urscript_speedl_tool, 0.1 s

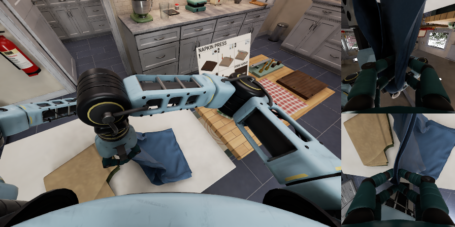R -141 343 95, -19 98 -11, 84 22 49, 0, tips 18 -10 129, 19 6 127, -19 5 127, -19 -5 127. L -208 408 224, 82 0 -57, 57 0 82, 0, tips 18 9 128, 19 -8 128, -19 -10 130, -19 7 128. Base. Head 0 54. Camera 621, 0 81 58, 100 0 0

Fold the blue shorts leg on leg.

speedl(in_tool([0.000, 0.000, 0.000, 0.00, 0.00, 0.00]), a=5) # right
rq_move(255) # right
set_thumb([0.000, 0.000, 0.000]) # right
set_index([0.000, 0.000, 0.000]) # right
set_middle([0.000, 0.000, 0.000]) # right
set_ring([0.000, 0.000, 0.000]) # right
speedl(in_tool([0.000, 0.000, 0.000, 0.00, 0.00, 0.00]), a=5) # left
rq_move(255) # left
set_thumb([0.000, 0.000, 0.000]) # left
set_index([0.000, 0.000, 0.000]) # left
set_middle([0.000, 0.000, 0.000]) # left
set_ring([0.000, 0.000, 0.000]) # left
set_base([0.000, 0.000, 0.00])
set_head([0.00, 0.00])
